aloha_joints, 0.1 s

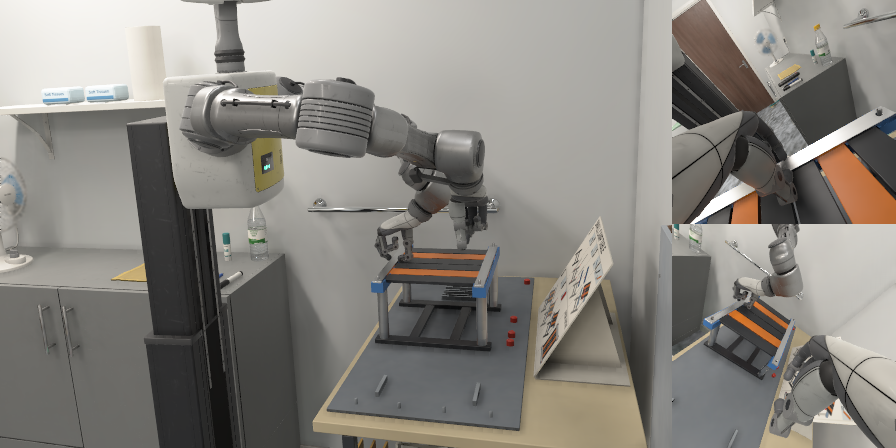R joints 75 62 -84 123 86 -38 -6, 549 -96 315, 0 0 -100, 16 99 0, 17, tips 16 27 122, 17 74 123, 7 47 80, -11 43 72. L joints 52 56 -75 124 102 -97 -104, 361 249 182, -7 11 -99, 99 -8 -8, 7, tips 17 -35 122, 19 -67 124, 7 -49 68, -11 -47 60. Torso joints 905. Base. Camera 577 -1435 687, -21 95 -23, 98 20 -6
[0.909, 0.977, -1.314, 2.168, 1.775, -1.694, -1.821, 0.07, 0.017, -0.035, 0.122, 0.019, -0.067, 0.124, 0.007, -0.049, 0.068, -0.011, -0.047, 0.060, 1.310, 1.078, -1.461, 2.140, 1.506, -0.670, -0.103, 0.16, 0.016, 0.027, 0.122, 0.017, 0.074, 0.123, 0.007, 0.047, 0.080, -0.011, 0.043, 0.072, 0.905, 0.000, 0.000, 0.000]

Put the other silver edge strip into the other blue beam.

[0.908, 0.978, -1.315, 2.168, 1.773, -1.693, -1.822, 0.09, 0.017, -0.033, 0.122, 0.019, -0.069, 0.125, 0.007, -0.049, 0.068, -0.011, -0.047, 0.061, 1.363, 0.916, -1.421, 1.979, 1.675, -0.742, -0.311, 0.16, 0.016, 0.028, 0.122, 0.017, 0.075, 0.123, 0.007, 0.046, 0.080, -0.011, 0.043, 0.072, 0.905, 0.000, 0.000, 0.000]
